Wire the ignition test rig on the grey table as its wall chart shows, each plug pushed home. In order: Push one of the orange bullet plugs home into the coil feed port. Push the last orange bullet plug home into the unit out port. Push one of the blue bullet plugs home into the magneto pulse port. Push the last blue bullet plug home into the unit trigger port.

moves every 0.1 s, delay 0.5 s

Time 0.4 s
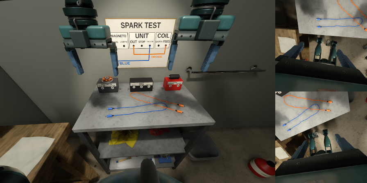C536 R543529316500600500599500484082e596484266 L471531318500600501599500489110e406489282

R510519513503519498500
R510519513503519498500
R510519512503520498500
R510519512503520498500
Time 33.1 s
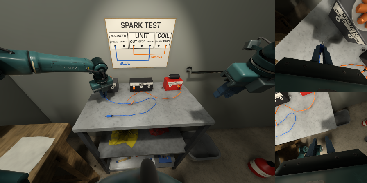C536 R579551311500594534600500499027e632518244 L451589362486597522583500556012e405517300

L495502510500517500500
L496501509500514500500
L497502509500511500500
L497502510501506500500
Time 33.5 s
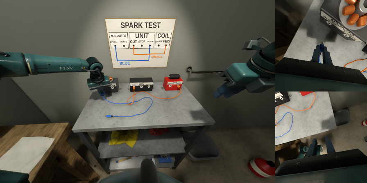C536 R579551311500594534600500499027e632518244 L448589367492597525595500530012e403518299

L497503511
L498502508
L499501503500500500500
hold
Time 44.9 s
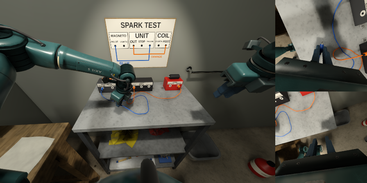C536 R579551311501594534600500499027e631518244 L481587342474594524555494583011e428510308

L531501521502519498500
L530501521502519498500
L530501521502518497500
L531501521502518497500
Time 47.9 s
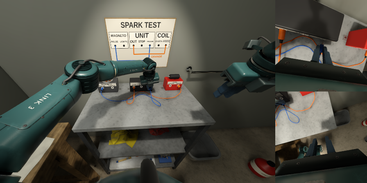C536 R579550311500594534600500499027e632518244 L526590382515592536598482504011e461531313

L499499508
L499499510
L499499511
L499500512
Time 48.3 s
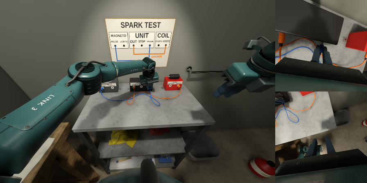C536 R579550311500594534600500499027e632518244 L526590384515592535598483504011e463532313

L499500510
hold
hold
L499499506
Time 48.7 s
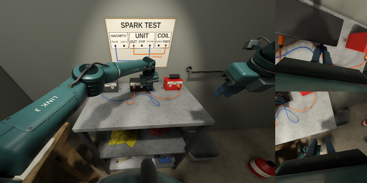C536 R579550311500594534600500499027e632518244 L526590386515593534598483505011e466534313

L500499503
L500499500
L500499499
hold
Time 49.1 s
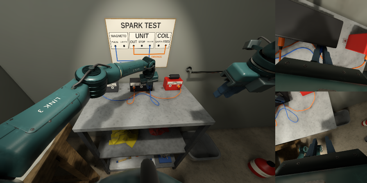C536 R579550311501594535600500499027e632518244 L526590386514593533598483505011e468534313

L500499499
hold
hold
L500499499500500500516
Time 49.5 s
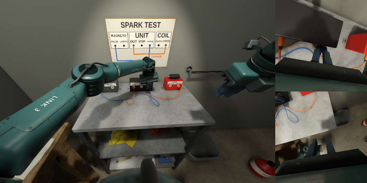C536 R579550311500594534600500499027e632518243 L526590385515592536598482504011e465533313

hold
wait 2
L499496498
L498489494500500501500
L498479488500499503500
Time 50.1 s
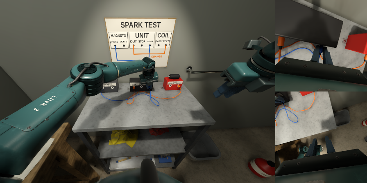C536 R579550311500594534600500499027e632518244 L526590385515592536598482504026e464533313

L498470481499498504500
L498464475499498506500
L500462469499498507500
L502464466499497507500e499467491
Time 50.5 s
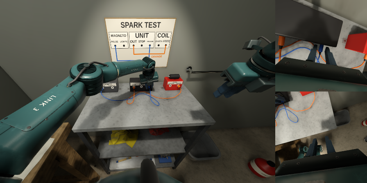C536 R579550311500594534600500499027e631518244 L526589384515592536598482504027e463531313

L502467467499497506500
L502471471499498505500
L503476475498499504500
L503482481499499503500
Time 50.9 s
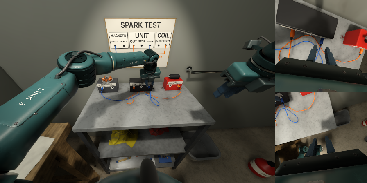C536 R579550311500594534600500499027e632518244 L525574374506593536599491507027e460520312

L502488486
L501492492
hold
hold
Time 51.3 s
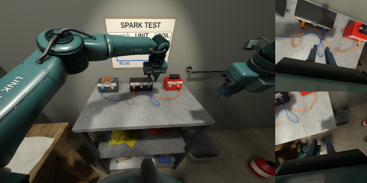C536 R579550311500594534600500499027e632518244 L525563363499594535599497510027e460509308

hold
hold
hold
hold
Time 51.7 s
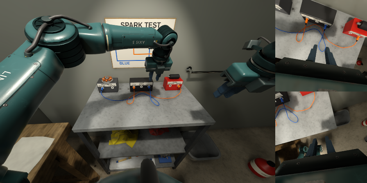C536 R579550311500594534600500499027e632518244 L526558357497594535599500511027e459506307

hold
hold
hold
hold
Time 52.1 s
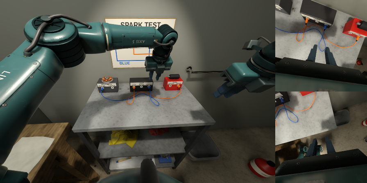C536 R579550311500594534600500499027e632518244 L526558357497594535599500511027e460506307

hold
hold
hold
hold
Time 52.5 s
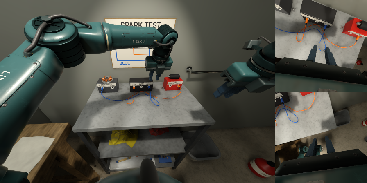C536 R579550311500594534600500499027e632518244 L526558357497594535599500511027e460506307

done
